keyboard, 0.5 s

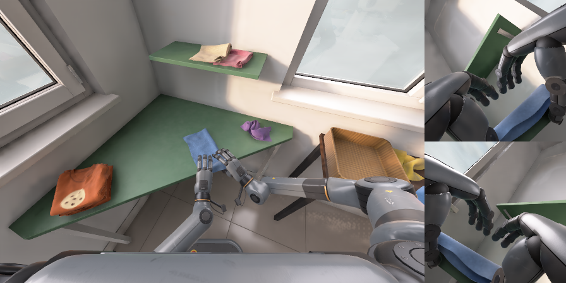R 34 594 360, -60 48 64, -31 -88 36, 78, tips 16 -1 124, 28 94 125, 6 94 124, -17 94 121. L -25 593 337, -4 48 88, -6 88 -48, 78, tips 17 0 123, 28 -94 125, 6 -94 124, -17 -94 121. Base. Head 0 50. Camera 1398, 0 77 64, 100 0 0

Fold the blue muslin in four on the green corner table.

R> r6 s1 x1 index 0 -1 0 middle 0 -1 0 L> r6 s2 x1 thumb 0 -1 0 index 0 1 0 middle 0 2 0
